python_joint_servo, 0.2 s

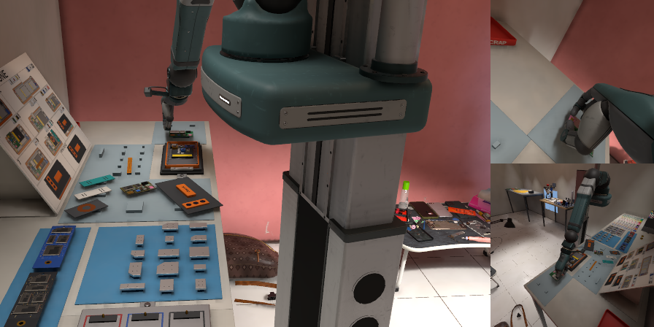R joints 89 81 64 -7 9, 92 -702 29, 10 -8 -99, -12 -99 7, 4, tips 18 33 107, 19 59 108, 6 44 63. Torso joints 803. Base. Camera 355 767 527, -31 -87 -38, -95 32 3
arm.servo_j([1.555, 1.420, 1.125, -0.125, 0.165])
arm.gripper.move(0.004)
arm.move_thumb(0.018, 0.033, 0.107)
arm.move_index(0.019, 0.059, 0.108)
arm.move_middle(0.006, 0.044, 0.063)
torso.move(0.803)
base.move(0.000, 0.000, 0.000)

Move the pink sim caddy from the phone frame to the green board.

arm.servo_j([1.619, 1.405, 1.168, -0.147, 0.152])
arm.gripper.move(0.001)
arm.move_thumb(0.018, 0.037, 0.105)
arm.move_index(0.019, 0.055, 0.106)
